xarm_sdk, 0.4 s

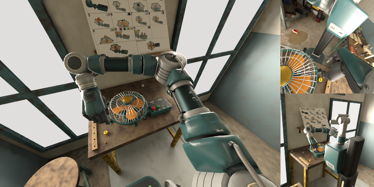R 337 21 162, 2 -13 -99, -100 4 -2, 19, tips 15 23 125, 15 71 126, 6 43 74, -10 40 66, -22 39 59. Base. Head -21 43. Camera 70 -30 493, 71 -26 -66, -36 -93 -2
arm.set_servo_cartesian([337.2, 21.3, 161.9, -178.7, -7.5, -92.7])
arm.set_gripper_position(167)
arm.move_thumb(15.3, 23.1, 124.6)
arm.move_index(15.3, 70.7, 125.8)
arm.move_middle(6.3, 43.3, 74.3)
arm.move_ring(-9.5, 40.2, 65.7)
arm.move_little(-21.6, 39.3, 59.2)
base.move(0.0, 0.0, 0.0)
head.move(-20.8, 43.5)

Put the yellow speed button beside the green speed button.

arm.set_servo_cartesian([361.7, 63.8, 67.4, -180.0, -9.3, -89.9])
arm.move_thumb(15.3, 23.4, 124.6)
arm.move_index(15.2, 70.4, 125.8)
arm.move_middle(6.7, 43.7, 73.8)
arm.move_ring(-9.5, 40.2, 65.8)
arm.move_little(-20.9, 38.8, 59.3)
